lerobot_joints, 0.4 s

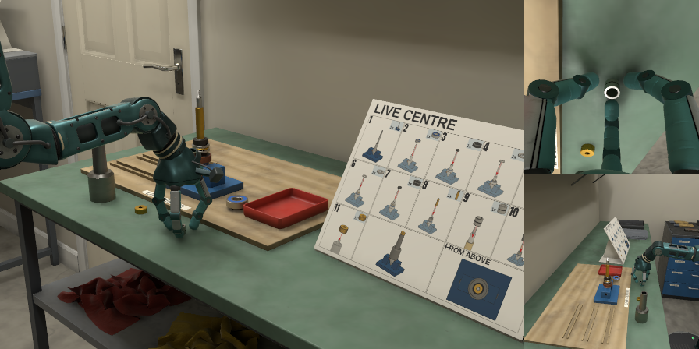R joints 11 -1 96 -12 -56 -162, 432 -86 19, 0 0 -100, -90 43 0, 33, tips 0 -25 153, 22 12 152, -21 12 152. Torso joints 829. Camera -484 -966 552, 76 56 -32, 59 -80 -1
{"j1.pos": 10.7, "j2.pos": -0.9, "j3.pos": 95.9, "j4.pos": -11.7, "j5.pos": -56.5, "j6.pos": -162.0, "grip.pos": 22, "thumb_x.pos": 0.0, "thumb_y.pos": -25.3, "thumb_z.pos": 152.6, "index_x.pos": 21.5, "index_y.pos": 12.4, "index_z.pos": 152.5, "middle_x.pos": -21.3, "middle_y.pos": 12.3, "middle_z.pos": 152.3, "t1.pos": 829.2}

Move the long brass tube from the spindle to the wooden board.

{"j1.pos": 9.3, "j2.pos": 1.0, "j3.pos": 101.7, "j4.pos": -11.4, "j5.pos": -64.2, "j6.pos": -162.8, "grip.pos": 22, "thumb_x.pos": 0.0, "thumb_y.pos": -25.0, "thumb_z.pos": 152.6, "index_x.pos": 22.5, "index_y.pos": 13.0, "index_z.pos": 152.5, "middle_x.pos": -22.2, "middle_y.pos": 12.8, "middle_z.pos": 152.3, "t1.pos": 829.3}
